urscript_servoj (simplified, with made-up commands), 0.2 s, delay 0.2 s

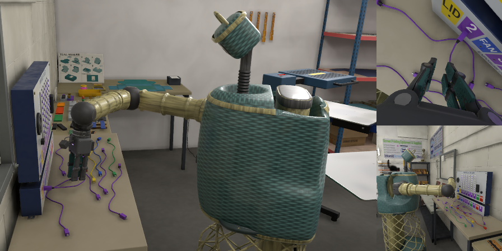R joints 91 17 96 108 -93 -90 44, 624 165 92, 10 10 -99, 73 -68 0, 24. Torso joints 553. Base. Camera 46 1353 694, 14 -95 -30, -99 -16 5
servoj([1.5884, 0.2937, 1.6717, 1.8887, -1.6218, -1.5648, 0.7693])
rq_move(201)
set_torso([0.553])
set_base([0.000, 0.000, 0.0000])

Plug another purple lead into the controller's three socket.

servoj([1.5726, 0.3375, 1.6955, 1.9419, -1.5492, -1.5624, 0.2094])
rq_move(202)
set_torso([0.551])
set_base([0.000, 0.000, 0.0006])
